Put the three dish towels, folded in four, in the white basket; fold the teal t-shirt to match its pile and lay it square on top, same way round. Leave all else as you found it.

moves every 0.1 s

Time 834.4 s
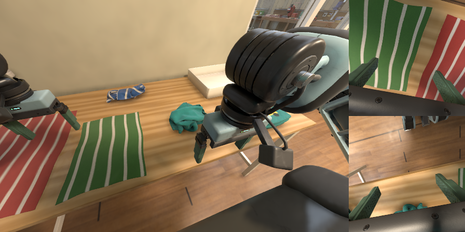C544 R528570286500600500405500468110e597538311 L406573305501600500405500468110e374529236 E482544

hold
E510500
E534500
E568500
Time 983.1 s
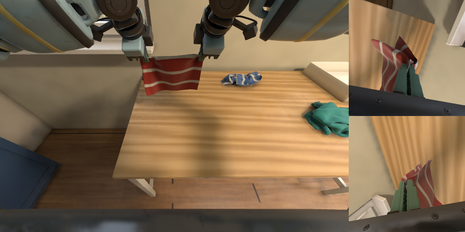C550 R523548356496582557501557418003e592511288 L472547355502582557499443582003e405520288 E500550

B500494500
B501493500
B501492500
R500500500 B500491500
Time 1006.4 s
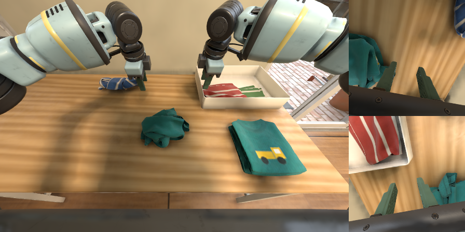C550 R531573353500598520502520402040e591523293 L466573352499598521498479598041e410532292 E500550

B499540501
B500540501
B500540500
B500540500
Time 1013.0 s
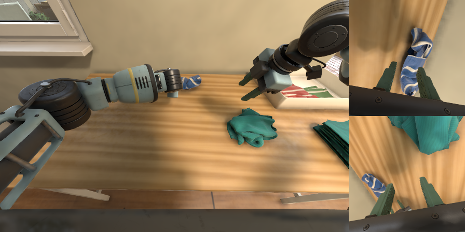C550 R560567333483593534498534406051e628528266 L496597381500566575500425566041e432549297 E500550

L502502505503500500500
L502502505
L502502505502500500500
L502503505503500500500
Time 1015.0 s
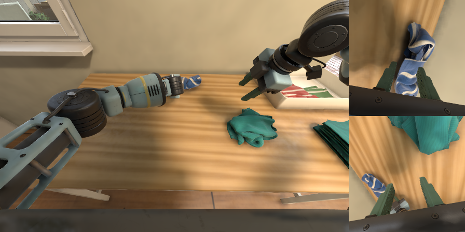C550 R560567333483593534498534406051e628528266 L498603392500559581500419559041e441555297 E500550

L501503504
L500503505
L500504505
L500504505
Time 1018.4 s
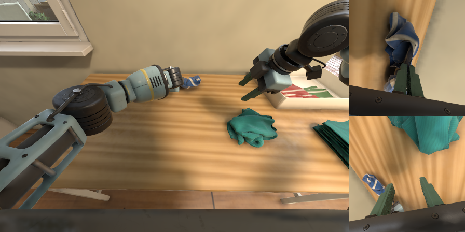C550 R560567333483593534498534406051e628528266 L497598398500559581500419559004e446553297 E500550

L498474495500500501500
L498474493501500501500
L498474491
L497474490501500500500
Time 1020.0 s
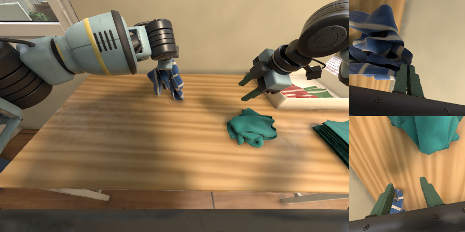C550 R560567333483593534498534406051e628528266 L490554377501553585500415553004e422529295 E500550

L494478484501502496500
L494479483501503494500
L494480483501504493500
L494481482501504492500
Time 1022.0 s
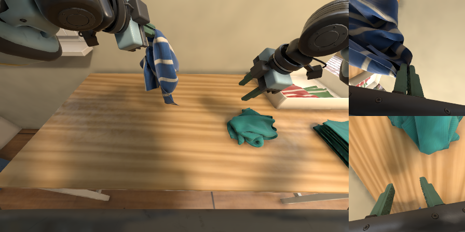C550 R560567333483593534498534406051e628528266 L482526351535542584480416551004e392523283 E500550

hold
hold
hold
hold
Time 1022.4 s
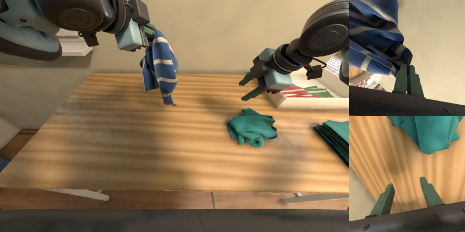C550 R560567333483593534498534406051e628528266 L482526351535542584480416551004e392523283 E500550

hold
hold
hold
hold
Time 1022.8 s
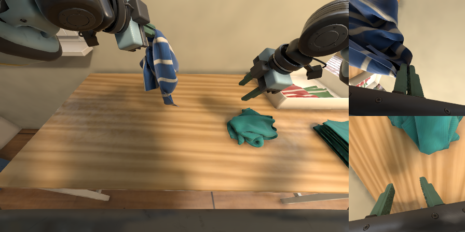C550 R560567332483593534498534406051e628528266 L482526351535542584480416551004e392523283 E500550

hold
hold
hold
hold
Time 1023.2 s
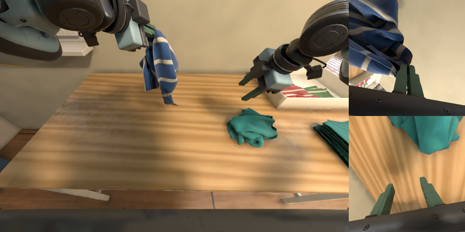C550 R560567332483593534498534406051e628528266 L482526351535542584480416551004e392523283 E500550

hold
hold
hold
hold
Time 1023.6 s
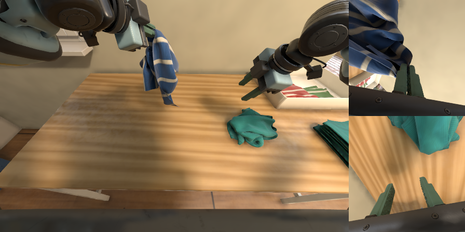C550 R560567332483593534498534406051e628528266 L482526351535542584480416551004e392523283 E500550

hold
hold
hold
hold
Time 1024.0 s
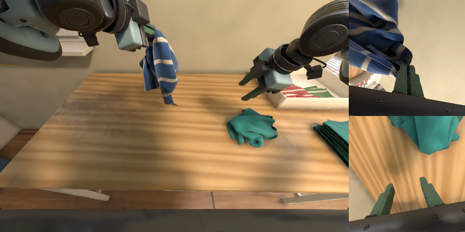C550 R560567332483593534498534406051e628528266 L482526351535542584480416551004e392523283 E500550

hold
hold
hold
hold
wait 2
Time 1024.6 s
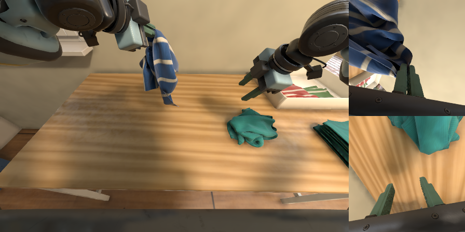C550 R560567332483593534498534406051e628528266 L482526351535542584480416551004e392523283 E500550

R496500501500499503500 L500498500
R490500502501497505500 L500496500
R484501502502495507500 L500493500
R480500502502494510500e501504500 L500492500
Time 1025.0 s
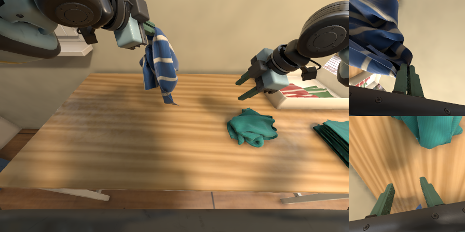C550 R556567333476591535499535406051e628529266 L482524351535542584480416551004e393523282 E500550

R479500502502494511500e501505500 L500491500
R479500503503493510500e500505501 L500491500
R478501503502493510500 L500492500
R478500503502494511500 L500490500
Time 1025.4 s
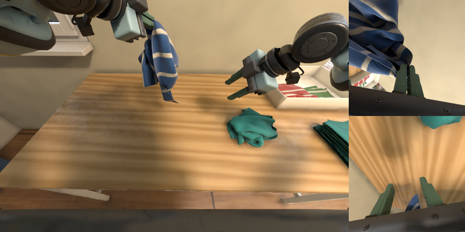C550 R547567334459585534503538408051e628531267 L482520351535543584480416551004e393521282 E500550

R479500502503494511500 L500490500
R479500502503493511500 L500491500
R479499502502493511500 L499491500
R479499502502493510500 L499491500
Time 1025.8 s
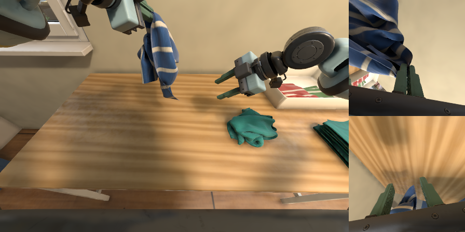C550 R537567335442575531505542409051e627536269 L482516351535543584480416551004e394519282 E500550

R479500502503493510500 L500490500
R479500502503493511500 L500491500
R480500502502494511500e496510505 L500491500
R479499502502494511500e495508506 L500491501
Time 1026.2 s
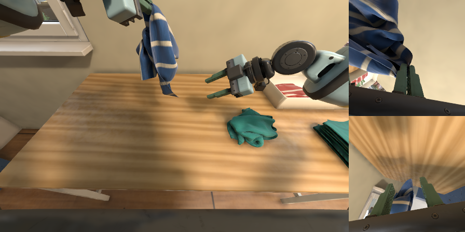C550 R528567336428564527507546411051e625541271 L482512351535543584480416551004e395517282 E500550

R479499502502493510500e494513507 L500490500
R480500502502493510500e492517508 L500491500
R480499502503494511500e492517507 L500490500
R480500501503494511500 L500491500
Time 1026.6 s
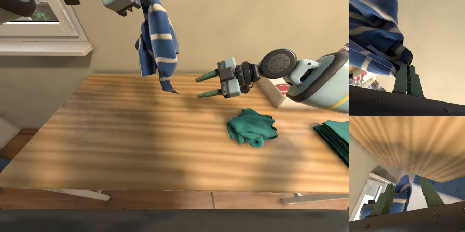C550 R519567337416550521508550414051e622547274 L482508351535542584480416551004e396515282 E500550

R484500501502495508500 L500494500
R489499501501496506500 L500495500
R494499500
hold
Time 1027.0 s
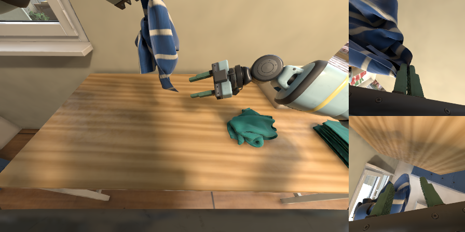C550 R514567337411542517509552415051e619553276 L482506351535543583480416551004e396514282 E500550

hold
hold
hold
hold
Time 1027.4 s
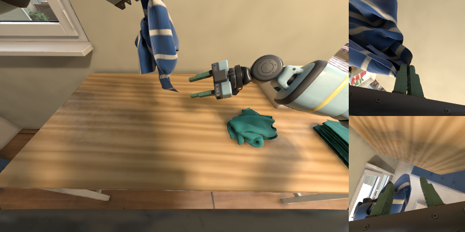C550 R514567337411542517509553415051e619552277 L482506351535542584480416551004e396514282 E500550

hold
hold
hold
hold
R497502501
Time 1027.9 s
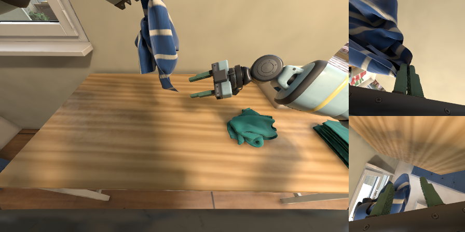C550 R514567337411542517509553415051e619552277 L482506351535543584480416551004e396514282 E500550

R494503501500500500497
R490505502
R487506503
R486507502
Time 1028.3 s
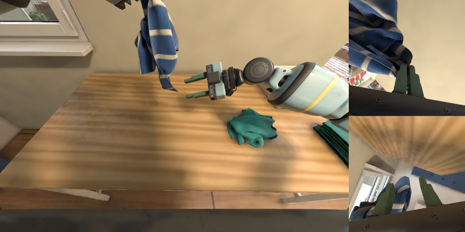C550 R509569338411542517509553415048e617553279 L482506351535543584480416551004e396514282 E500550

R486507502
R486507502e492498507
R487506503500500500497e491499507
R487506503e490502507
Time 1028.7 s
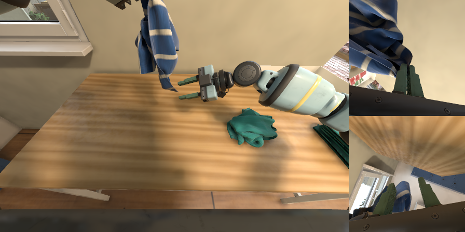C550 R503572339411542517509552415045e613554282 L482506351535542584480416551004e396514282 E500550

R487507503e490503507
R489505502
R492503501
hold
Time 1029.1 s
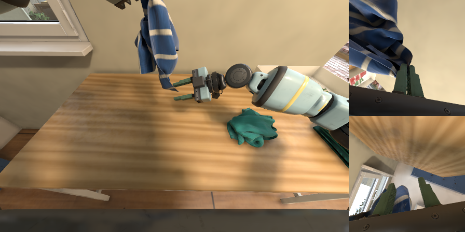C550 R499574340411542517509552415045e609555284 L482506351535543584480416551004e396514282 E500550

R499501500
hold
hold
hold
hold
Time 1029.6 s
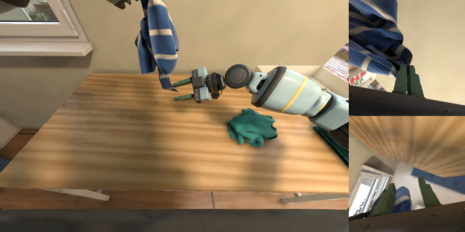C550 R499574340411542517509552415045e609555284 L482506351535542584480416551004e396514282 E500550

hold
hold
R497500500500500500485
R495501500500500500460
R496501500500500500460
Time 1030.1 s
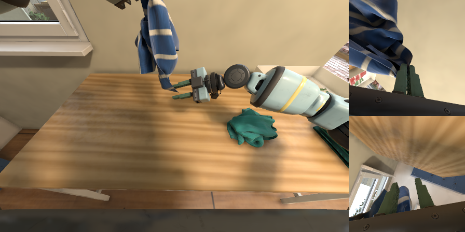C550 R497574340411542517509552415025e608555285 L482506351535543584480416551004e396514282 E500550

hold
hold
hold
hold
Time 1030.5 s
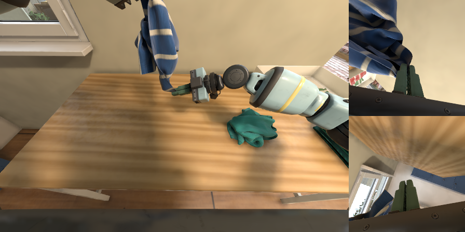C550 R497574340411542517509552415002e608555285 L482506351535543584480416551004e396514282 E500550

hold
hold
hold
hold
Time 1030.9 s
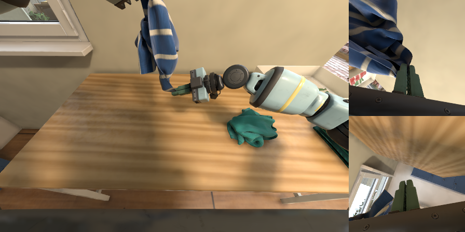C550 R497574340411542517509552415002e608555285 L482506351535543584480416551004e396514282 E500550

hold
hold
hold
hold
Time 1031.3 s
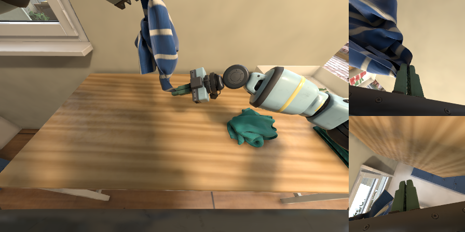C550 R497574340411542517509552415002e608555285 L482506351535542584480416551004e396514282 E500550

hold
R502493500500501500500 L496501499
R505486500500502500500 L492501498
R507481500500503500500 L488502498
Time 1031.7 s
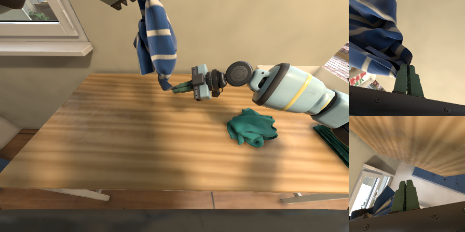C550 R499570340411542519507552415002e609553285 L480506350535542584480416551004e395515281 E500550

R509479500500503500500 L488503498
R510477500500503501500e508483496 L486503498
R510475501499504501500e509482495 L486503497
R510474500499504500500 L485503496
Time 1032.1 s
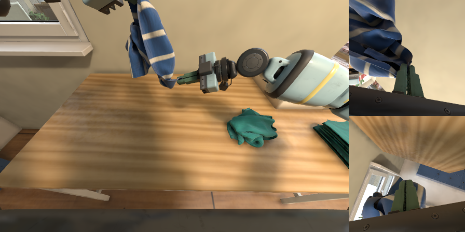C550 R503560340412542523502552414002e613546283 L474508349535542584480416551004e390517278 E500550

R510475499500503500500 L485503497e487502491
R510475500500503500500 L485503497
R510475500499504500500 L486503497
R510475500499504500500 L485503498
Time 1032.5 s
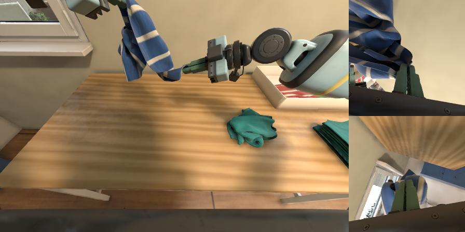C550 R507551340413542527498551414002e616540281 L468509348535542584480416551004e384519275 E500550

R510475500500504501500 L485502497
R510475500500504501500e506486494 L486503497
R509475500499504500500e505483494 L487503497
R507474500499504500500e502484496 L488503497
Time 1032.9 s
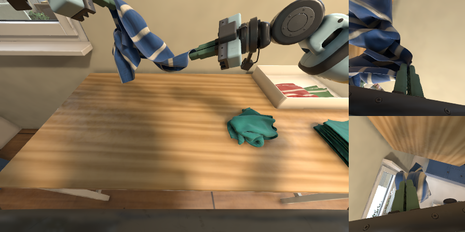C550 R511539340415542532493551414002e618534278 L462510346535542583480416551004e380521271 E500550

R505472500500503500500e500484497 L489502497499500499500
R503475500500503500500 L491503498498500499500
R501474500500504501500 L493502497498501499500
R499472499500504501500 L494501497498501499500
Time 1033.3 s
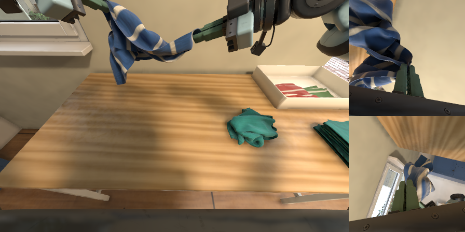C550 R512526340417541537487551415002e618527277 L457511345536544582479418553004e377522268 E500550

R498473499499503500500 L495502497497501499500
R498473499499503500500 L495502497497501499500
R499474499500503500500e496482498 L494502497497501499500
R499473499500503500500 L494502497497501499500
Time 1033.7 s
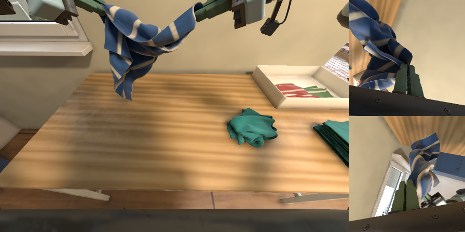C550 R512515339419542540484550415002e616521277 L455513344538547579479421557004e375523267 E500550

R499473499500504500500 L495501497498501499500
R499474499500504501500 L495502497498501499500
R499473499500503501500 L495502497497501499500
R499473499499503500500 L495502497497501498500
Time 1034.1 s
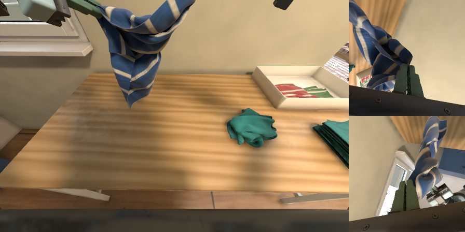C550 R511503339420542544479550416002e613515277 L453514342541550577479423561004e373524265 E500550

R499472499499504500500 L495502497498501498500
R499474499500504500500e493484497 L495502497498502499500
R499477499500503500500e493483496 L495501497497502499500
R499480500500503501500 L496501497
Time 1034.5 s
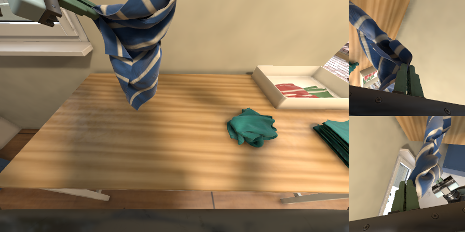C550 R511492339423542548475549417002e610507276 L451514341544551574479426564004e372525264 E500550

R499483500 L497501498498500500500
R500490500 L498501499
hold
hold
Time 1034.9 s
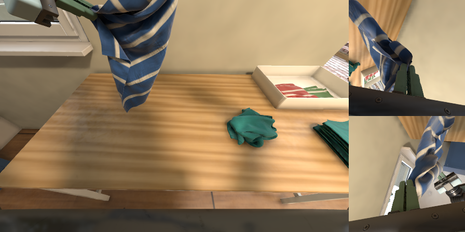C550 R511488339423542549474549417002e608505276 L450514340543552573479427565004e371525263 E500550

hold
hold
hold
hold
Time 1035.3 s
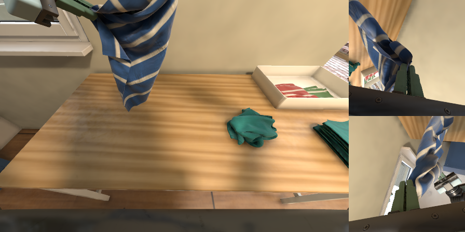C550 R511488339423541549474549417002e608505276 L450514340543552573479427565004e371525263 E500550

hold
hold
hold
hold
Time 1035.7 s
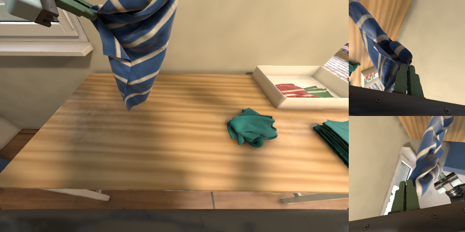C550 R511488339423541549474549417002e608505276 L450514340543552573479427565004e371525263 E500550

hold
hold
hold
hold
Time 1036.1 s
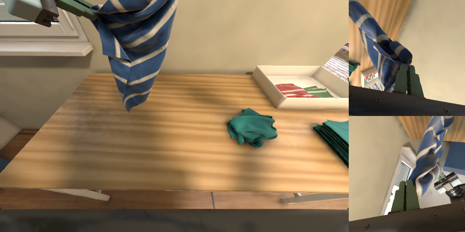C550 R511488339423541549474549417002e608505276 L450514340543552573479427565004e371525263 E500550

hold
hold
hold
L500500500500500500531
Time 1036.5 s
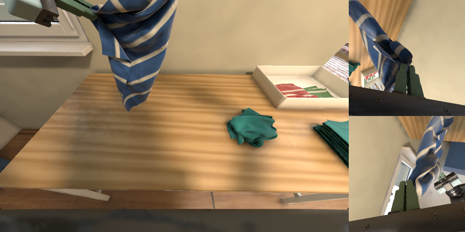C550 R511488339423541549474549417002e608505276 L450514340543552573479427565006e371525263 E500550

hold
hold
hold
L499499498500500500515
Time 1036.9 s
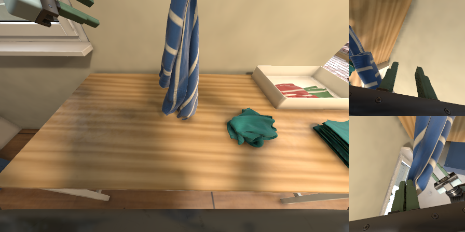C550 R511488339423542549474549417002e608505276 L450514340543552573479427565042e371525263 E500550

L496495493
L492491488
L489488483
L490488483
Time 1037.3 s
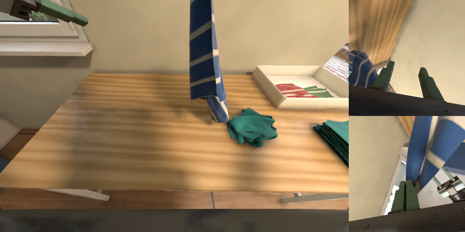C550 R511488339423541549474549417002e608505276 L447510334544552573479427565050e369524260 E500550

L494493491
hold
hold
hold
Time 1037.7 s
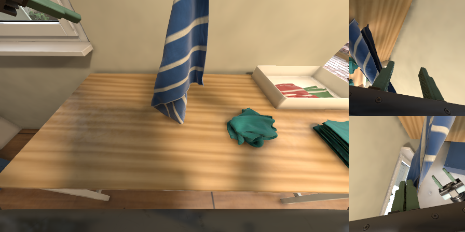C550 R511489339423542549474549417002e608505275 L446509333544552573479427565050e368524258 E500550

hold
hold
hold
hold
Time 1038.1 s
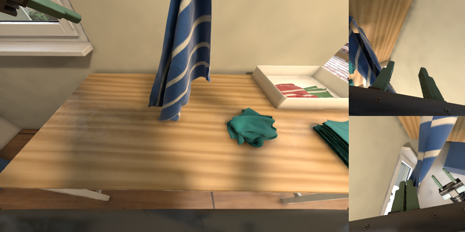C550 R511488339423542549474549417002e608505276 L446509333544552573479427565050e368524258 E500550

hold
hold
hold
hold
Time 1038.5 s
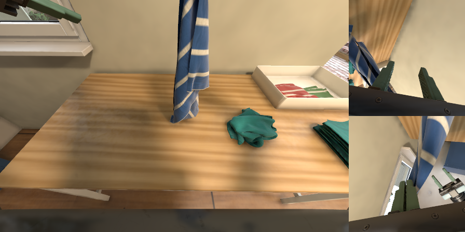C550 R511488339423542549474549417002e608505276 L446509333544552573479427565050e368524258 E500550

L502507499498502498500e497501496
L505514498496503495500
L507522498493505493500
R500500500 L508528498491507491500
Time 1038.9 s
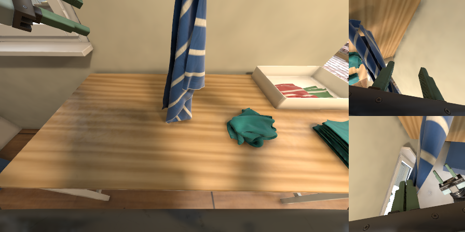C550 R511489339423541549474549417002e608505276 L448517333552554566477434572050e367526257 E500550

L509530498490508490500
L509531497490508490500
L509530496490507490500
L510530496491507491500
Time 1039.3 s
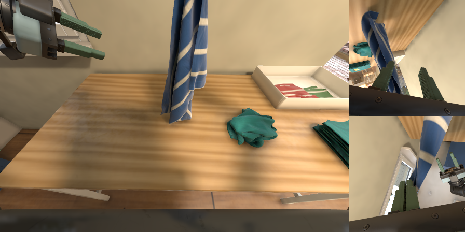C550 R511489339423542549474549417002e608505276 L452530331567553552477449583050e365534256 E500550

L510530497491508491500
L509530497490508490500e498514498
L509529497490508490500
L508528497491507491500
